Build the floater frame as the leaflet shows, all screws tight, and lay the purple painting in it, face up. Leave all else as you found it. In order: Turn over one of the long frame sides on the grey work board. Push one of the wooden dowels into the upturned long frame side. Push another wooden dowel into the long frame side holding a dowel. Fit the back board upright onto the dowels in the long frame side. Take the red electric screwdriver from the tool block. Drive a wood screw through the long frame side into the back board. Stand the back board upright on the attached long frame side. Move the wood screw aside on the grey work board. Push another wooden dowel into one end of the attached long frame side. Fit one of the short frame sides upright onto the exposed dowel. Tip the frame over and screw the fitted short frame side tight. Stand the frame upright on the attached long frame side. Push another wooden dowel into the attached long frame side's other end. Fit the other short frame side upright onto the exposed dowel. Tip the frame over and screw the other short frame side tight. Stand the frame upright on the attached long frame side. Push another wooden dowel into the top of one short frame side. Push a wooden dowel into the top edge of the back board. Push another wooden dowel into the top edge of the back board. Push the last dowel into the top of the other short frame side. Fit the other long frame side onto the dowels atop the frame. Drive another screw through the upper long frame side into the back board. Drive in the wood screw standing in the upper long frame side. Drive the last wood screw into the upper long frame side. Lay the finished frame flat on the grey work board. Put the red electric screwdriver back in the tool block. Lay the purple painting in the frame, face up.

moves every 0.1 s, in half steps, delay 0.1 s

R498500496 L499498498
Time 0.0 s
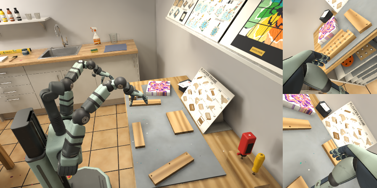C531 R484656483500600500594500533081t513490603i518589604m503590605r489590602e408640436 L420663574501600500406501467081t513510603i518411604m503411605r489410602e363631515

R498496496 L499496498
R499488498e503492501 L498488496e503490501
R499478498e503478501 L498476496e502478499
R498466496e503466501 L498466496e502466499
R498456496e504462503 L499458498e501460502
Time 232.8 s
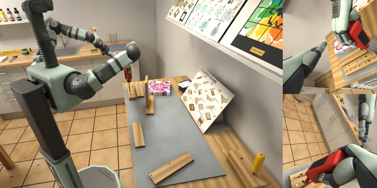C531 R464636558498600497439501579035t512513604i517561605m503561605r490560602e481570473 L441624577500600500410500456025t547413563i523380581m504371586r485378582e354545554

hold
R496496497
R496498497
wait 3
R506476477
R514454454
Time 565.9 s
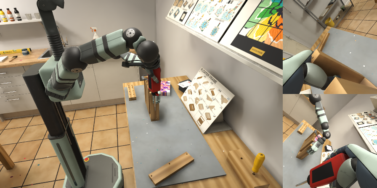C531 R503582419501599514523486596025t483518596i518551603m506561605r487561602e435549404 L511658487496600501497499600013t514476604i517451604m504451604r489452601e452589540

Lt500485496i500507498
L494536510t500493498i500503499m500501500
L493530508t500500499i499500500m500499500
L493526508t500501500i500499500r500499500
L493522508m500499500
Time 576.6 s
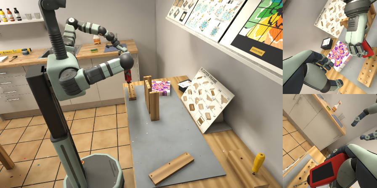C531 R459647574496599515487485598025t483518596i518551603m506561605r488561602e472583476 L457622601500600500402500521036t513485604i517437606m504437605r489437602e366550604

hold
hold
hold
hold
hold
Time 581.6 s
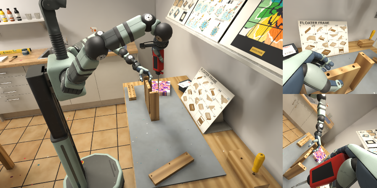C531 R514578458496599515495484599025t483518597i518551603m506561605r488561602e450545421 L500637524505561421402490486038t513486604i517436606m504436605r489435602e417574592

R531522506 L494496501500500500500
R507506505
hold
hold
R496496502499502498500
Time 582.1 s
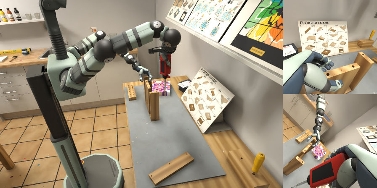C531 R520582459496599515495484599025t483518597i518551603m506561605r488561602e457550425 L499636524505561421402489486038t513486604i517436606m504436605r489435602e417574592

hold
L496500502
L495500503
hold
L495498503
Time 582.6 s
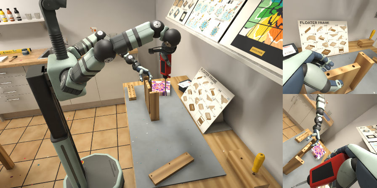C531 R520582459497599515496485599025t483518597i518551603m506561605r488561602e457550425 L499637524505561421402489486038t513486604i517436606m504436605r489435602e417574592

hold
hold
L504500498
L509504495500498500500
L512508489
L514512483500496500500
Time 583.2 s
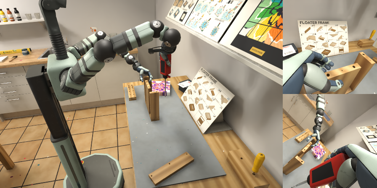C531 R520582459497599515496485599025t483518597i518551603m506561605r488561602e457550425 L500637523505561421402489486038t513486604i517436606m504436605r489435602e418574592

L507516476
L502518474t500498500i500503500m500502500r500502500
R494496501 L498516476t500495500i500506500m500505500r500505500
L498512483t500495500i500506500r500505500
L495506491t500495500i500507500m500505500r500506500
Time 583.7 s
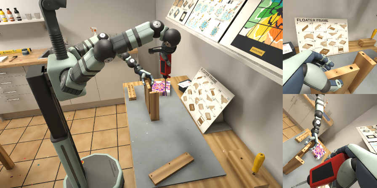C531 R520582458497599515496485599025t483518597i518551603m506561605r488561602e457550425 L503642517506561421402489484034t513485605i517438606m504438605r489436602e422577587

Lt500496500i500507500m500505500r500506500
Lt500496500i500507500m500505500r500506500
L496498502t500496500i500507500m500505500r500506500
Lt500495500i500507499m500505500r500506500
Lt500495500i500507499m500505500r500506500
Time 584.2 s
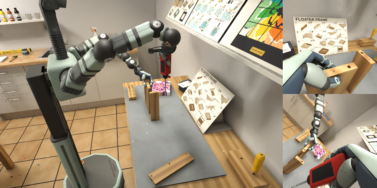C531 R520582459497599515496485599025t483518597i518551603m506561605r488561602e457550425 L503643516506561421402489484019t513478605i517448606m504445605r489446602e423578586

Lt500500499i500502499m500505500r500501500
Rt525546483m498484494r502491497 Lm500505500
Lt500490498i500505498m500501499r501503499
Lt502476493i500513496m500504498r501504499
Lt504465485i499519492m500508495r501505498
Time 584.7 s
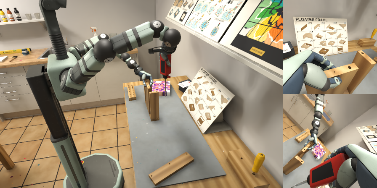C531 R520582458497599515496485599026t483518597i518551603m506561605r488561602e457550425 L503643516506561421402489484016t513479604i517451605m504450606r489448603e423578586

Lt505463482i498522490m500510495r500507497
Lm500511495
Li498522489
Lr501506498
L494498501m501510495
L494498501500500500500
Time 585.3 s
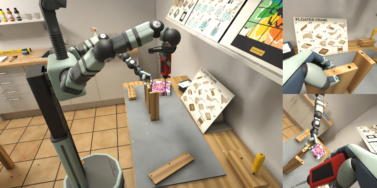C531 R520582459497599515496485599026t483518597i518551603m506561605r488561602e457550425 L503643516506561421402489484012t512476605i518452606m503450605r489449602e423578586

hold
hold
L477498499501500490500
L454498495503500480500
L435502489504500470500
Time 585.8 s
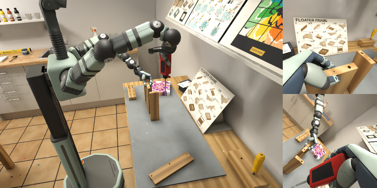C531 R521582458497599515496485599026t483518597i518551603m506561605r488561602e457550425 L502643516508561421402492484012t512476604i518452606m504450605r489449602e422578587

L425506488506500465500e479526536
L423512487505502463500e482542535
L424516486504502461500
L428522489504502461500
L428526489505500463500
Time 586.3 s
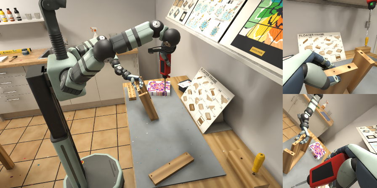C531 R520582459497599515496485599026t483518597i518551603m506561605r488561602e457550425 L484645513526560424404524485012t512476605i517452606m504450605r489449602e417585596

L431530490507500462500
L434534492506502460500
L436540496504502461500
L438546495504500461500
L442550497506500460500e457618487
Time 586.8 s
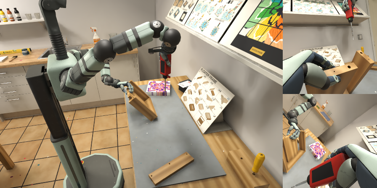C531 R520582458497599515496485599026t483518597i518551603m506561605r488561602e457550425 L468654511544552427417554488012t513476605i517452606m504450605r489449602e414612598

L446552497505500459500e440614489
L453556501505500459500e432604484
L457560500506500460500e434590479
L460562501506500460500e436582471
L463564499504502461500e438578461
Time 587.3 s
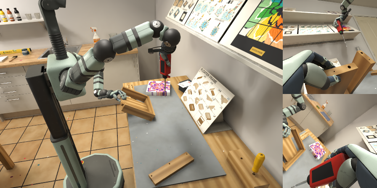C531 R520582459497599515496485599026t483518597i518551603m506561605r488561602e457550425 L455668510560537429441580492012t513476605i518452606m504451605r489449602e400640594

L470566500504502461500e440574448
L475568500505500463500e443572436
L480566502505500463500e446568420
L486562503504502466500e449566400
L490554503503502471500e455554388
